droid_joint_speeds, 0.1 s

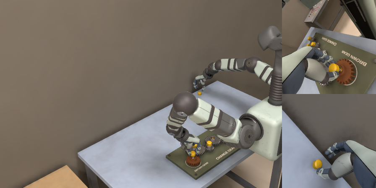R joints 103 16 27 44 19 -20 -32, 724 -271 46, 0 0 -100, 100 0 0, 39, tips 13 14 104, 20 65 105, 5 65 105, -8 34 55. L joints 157 41 -8 132 4 -37 -127, 302 234 78, 0 0 -100, 25 97 0, 17, tips 12 -22 104, 20 -51 106, 5 -53 105, -8 -36 47. Torso joints 728. Base. Camera -586 1197 1209, 68 -52 -52, -63 -77 -6

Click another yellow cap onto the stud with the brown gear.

[0.00, 0.00, 0.00, 0.00, 0.00, 0.00, 0.00, 0.52, 0.000, 0.000, 0.000, 0.000, 0.000, 0.000, 0.000, 0.000, 0.000, 0.000, 0.000, 0.000, 0.00, 0.00, 0.00, 0.00, 0.00, 0.00, 0.00, 0.97, 0.000, 0.000, 0.000, 0.000, 0.000, 0.000, 0.000, 0.000, 0.000, 0.000, 0.000, 0.000, 0.000, 0.000, 0.000, 0.00]
